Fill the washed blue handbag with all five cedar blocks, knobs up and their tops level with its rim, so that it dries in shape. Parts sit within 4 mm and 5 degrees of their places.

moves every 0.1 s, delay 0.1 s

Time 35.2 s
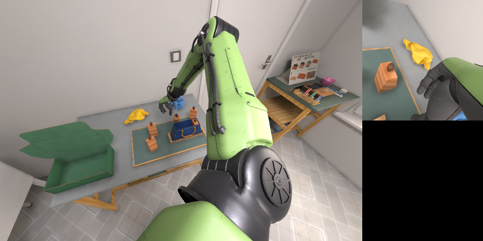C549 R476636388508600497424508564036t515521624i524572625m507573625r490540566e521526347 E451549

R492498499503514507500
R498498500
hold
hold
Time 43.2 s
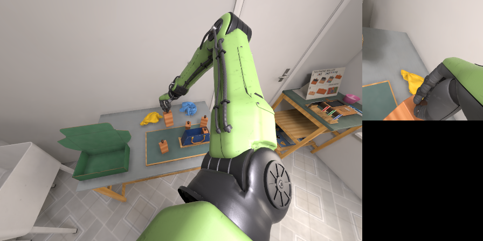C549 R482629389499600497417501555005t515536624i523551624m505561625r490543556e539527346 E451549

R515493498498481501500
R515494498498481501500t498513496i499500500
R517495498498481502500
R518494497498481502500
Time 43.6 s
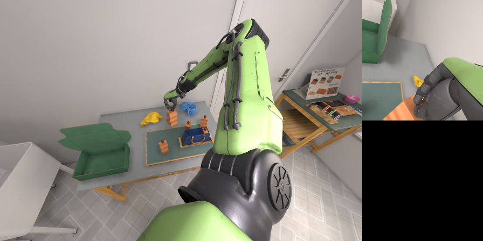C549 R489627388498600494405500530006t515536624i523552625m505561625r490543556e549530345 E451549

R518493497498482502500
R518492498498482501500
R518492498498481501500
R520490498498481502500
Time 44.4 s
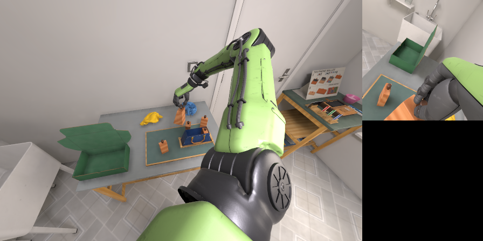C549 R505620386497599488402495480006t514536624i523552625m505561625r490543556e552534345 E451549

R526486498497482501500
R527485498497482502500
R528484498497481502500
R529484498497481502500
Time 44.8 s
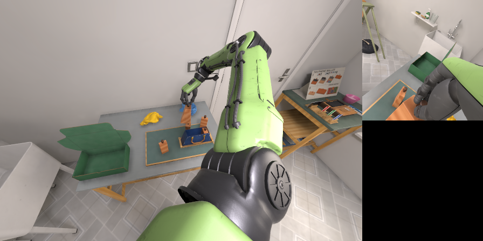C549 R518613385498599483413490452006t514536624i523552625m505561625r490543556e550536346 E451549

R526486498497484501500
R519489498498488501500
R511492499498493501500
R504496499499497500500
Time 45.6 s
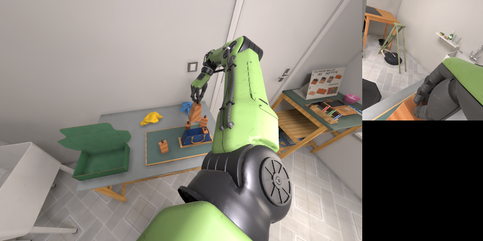C549 R527608385499598480423487437006t514536624i523552625m505561625r490543556e547538348 E451549

R502493499498500501500
R502491498498501501500
R502492498t498513496i498495498m500489495
R501495498499500500500
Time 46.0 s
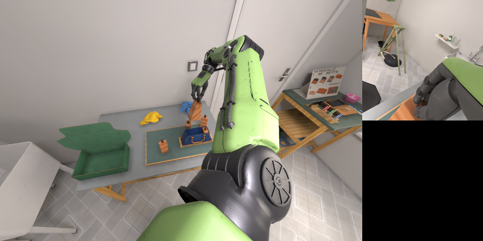C549 R527605385498597478423485438006t514535624i524551625m505561625r490543556e548537347 E451549

hold
R500499499i500499499m500488494
R500499500
Rt500514495i500501500m500487494
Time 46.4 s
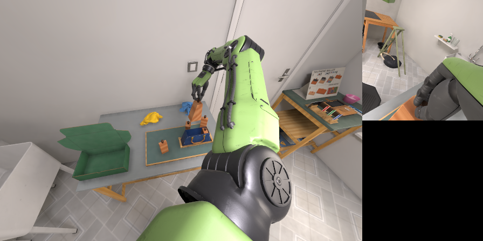C549 R527605384498597477423484438005t513535624i522548623m506561625r490543556e548538347 E451549

hold
hold
R500499499499502500500
R500499499499504500500
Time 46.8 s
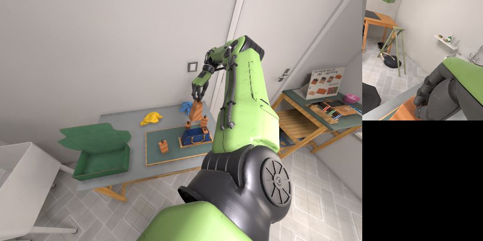C549 R527605384498597477423484438005t513535624i522548623m506561625r490543556e548538347 E451549

R501500499499505500500
R501500498499504500500
R501499498499503500500
R500499499499503500500
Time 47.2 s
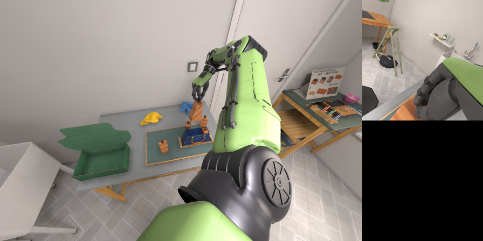C549 R528605384497597475419483443005t513535624i522548623m506561625r490543556e550538347 E451549

hold
Rt501513495
hold
hold
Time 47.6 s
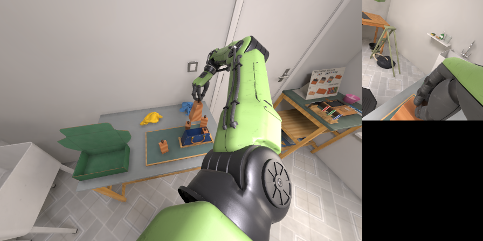C549 R528605384496597475418483445005t513535624i522548623m506561625r490543556e551538347 E451549

hold
hold
R500502499e500504500
R500508499e500510500
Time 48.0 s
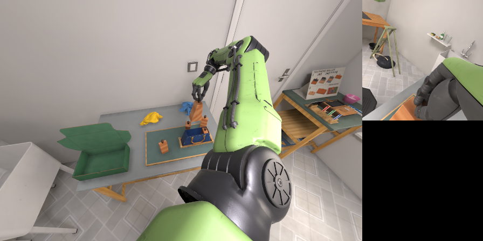C549 R528605384496597475418483445005t514535624i522549623m506561625r490543556e551538347 E451549

R500515499e500517500
R500521500t501513496i500501501m500487493e500520500
R500526500e500522500
R499525500e500523500
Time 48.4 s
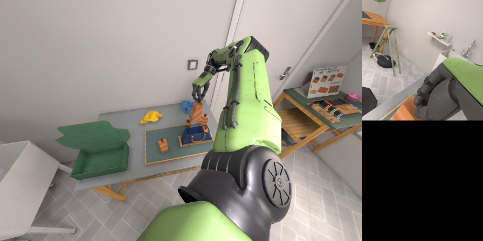C549 R528606384497597475418483445005t514535624i522549624m507561625r490543556e551539347 E451549

R499524500e500523500
R499523500t502509497i499495498m499499501e500523500
R500523500e500523500
R500524500e500523500
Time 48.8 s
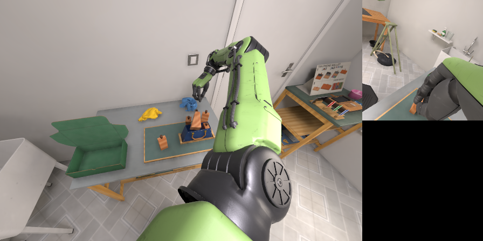C549 R528607384497597475418483445000t514543622i522550625m506552622r490543556e551540347 E451549

R500523500t501498503i501500501m501501503r500497511e500523500
R500523500e500523500
R500523500t501500502m501499502e500523500
R500524500i500498499m500500501r500500502e500523500
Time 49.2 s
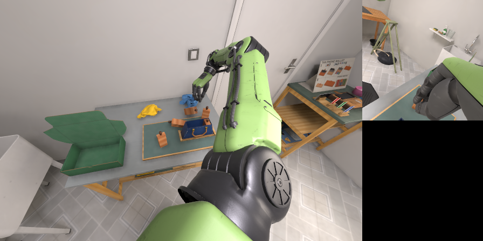C549 R528606383496597475418483445000t515541625i524551626m507553625r490540566e551538347 E451549

R500493500t501508497i499496498m499497498r500500499e499502500
Rt502514495i498493497m499494497r500500497e500484500
R499488498t502516493i498492497m499493496r500500497
Rt502514494m500494497r500500497
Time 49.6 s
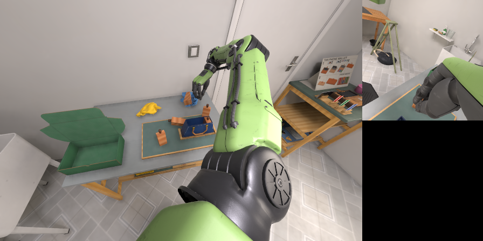C549 R528605384496597475418483445000t515544624i524550625m506552624r490540564e551538346 E451549

Rr500500497
Rt502510496i498494498m500496498r500500497
Rt501502499i499498499m499500500r500500497
R506502503502502500500t500498500i500501500m499503501
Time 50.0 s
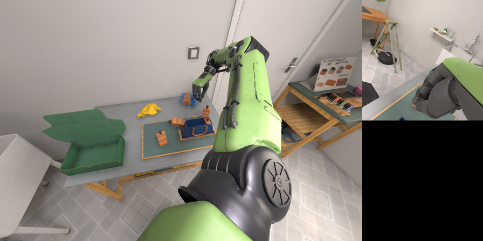C549 R528606383496597475418483445000t515544623i524550625m506552624r490540560e551538346 E451549

R524509513507506501500t500484503i502515503m500517504r500500501
R541515521512509502500t500464502i502536503m501530503r500500505
R550518523514511501500t500457500i501538501m500538500r500500506
R551517522515511500500i499529497m500526498r500500505
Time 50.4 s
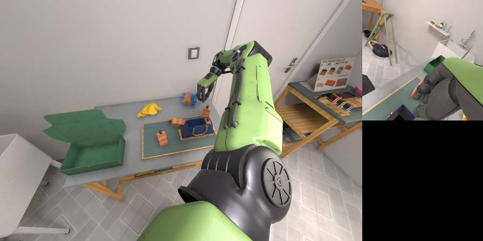C549 R539610390493599487414487451040t515520627i526575629m506575628r490540563e558544345 E451549

R549516521516511498500i497515497m500516498
R547516521517512497500m500506499
R547516522517513496500i499503499
R547517523518514495500
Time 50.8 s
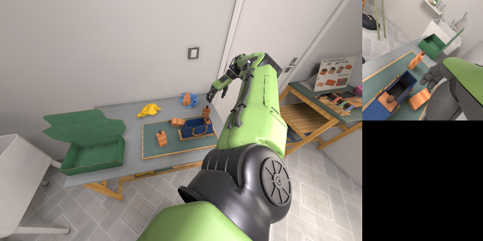C549 R560617400495599510406499465084t514497624i524596626m506596626r490540566e567550341 E451549

R547518523518514495500
R546519523519515494500
R545519523519517493500
R544518523519518493500
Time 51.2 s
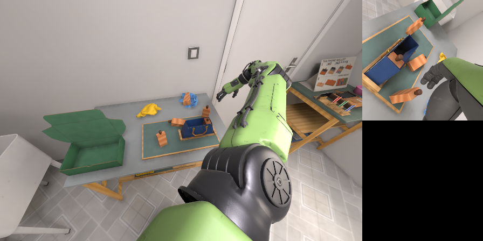C549 R580625410507593536402512487085t514497624i524597625m506597626r490540566e575555336 E451549

R543517523519518492500
R541516522519519492500
R540515520518520491500
R533512515515517492500
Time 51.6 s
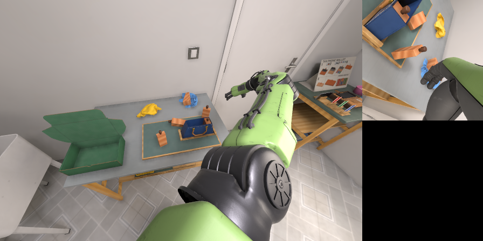C549 R601632421532577555405523523085t514497624i524597625m506597626r490540566e580561331 E451549

R518506508509510496500
hold
hold
R498500500
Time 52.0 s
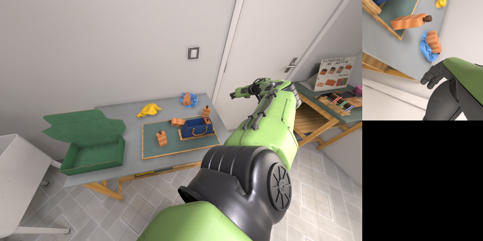C549 R607633423540572557409524533085t514497624i524597625m506597626r490540566e582563330 E451549

B502500501
B510500506
B524500513
B538501521
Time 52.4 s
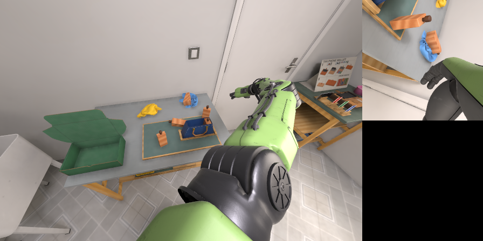C549 R606633423539572558409524533085t514497624i524597625m506597626r490540566e578563332 E451549

B550501528
R494500503 B558502532
B563502534
R499499499500500499500 B563502534
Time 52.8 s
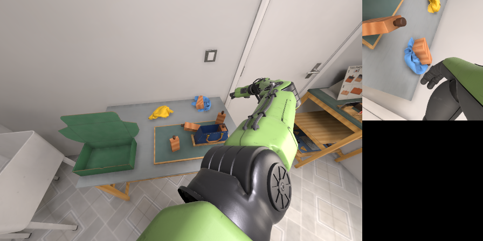C549 R606634423540572557409524533085t514497624i524597625m506597626r490540566e578563333 E451549

B561502532
R499499499 B555502530
B546501525
R501499498 B534501517
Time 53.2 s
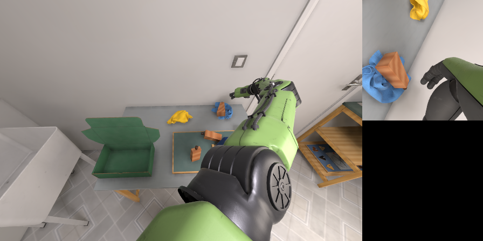C549 R606634423540571557409525533085t514497624i524597625m506597626r490540566e580562331 E451549

R504499496 B520500510
hold
R504499497
hold
